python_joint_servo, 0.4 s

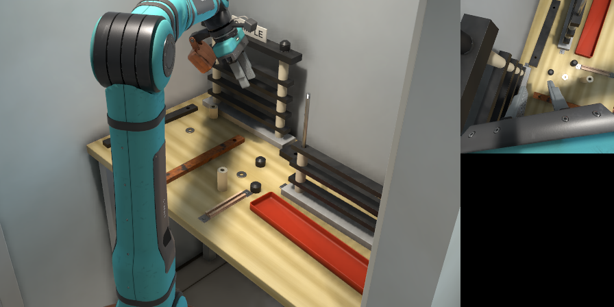R joints -35 0 106 -28 79 -76, 591 249 225, 21 -41 -89, -88 -47 0, 41. Camera -393 -704 945, 57 59 -57, 72 -69 0
arm.servo_j([-0.614, 0.006, 1.847, -0.487, 1.380, -1.328])
arm.gripper.move(0.041)

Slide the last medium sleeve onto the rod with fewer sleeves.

arm.servo_j([-0.699, 0.119, 1.830, -0.457, 1.225, -1.407])
